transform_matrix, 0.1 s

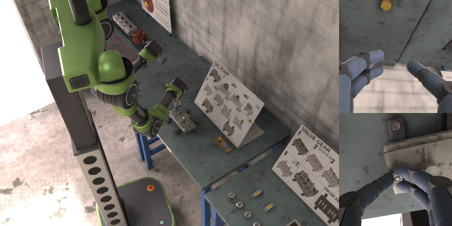R 397 195 927, 0 -3 -100, 14 -99 2, 1, tips 0 -10 145, 12 7 145, -12 9 145. L 399 446 1083, 39 27 -88, -44 89 8, 32, tips 0 25 145, 12 -24 147, -12 -24 147. Base. Camera 35 -1225 2517, 15 65 -75, 95 -30 -8
right matrix: 0.990 0.143 -0.003 0.397 0.142 -0.989 -0.025 0.195 -0.007 0.024 -1.000 0.927; gripper: 0.001; thumb: 0.000 -0.010 0.145; index: 0.012 0.007 0.145; middle: -0.012 0.009 0.145
left matrix: -0.811 -0.439 0.385 0.399 -0.356 0.894 0.270 0.446 -0.464 0.082 -0.882 1.083; gripper: 0.032; thumb: 0.000 0.025 0.145; index: 0.012 -0.024 0.147; middle: -0.012 -0.024 0.147
base: 0.000 0.000 0.000

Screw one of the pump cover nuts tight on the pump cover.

right matrix: 0.900 -0.435 -0.001 0.398 -0.435 -0.900 -0.002 0.195 0.000 0.003 -1.000 0.927; gripper: 0.000; thumb: 0.000 -0.001 0.142; index: 0.012 0.003 0.144; middle: -0.012 0.007 0.145
left matrix: -0.811 -0.440 0.386 0.399 -0.356 0.894 0.272 0.445 -0.464 0.083 -0.882 1.083
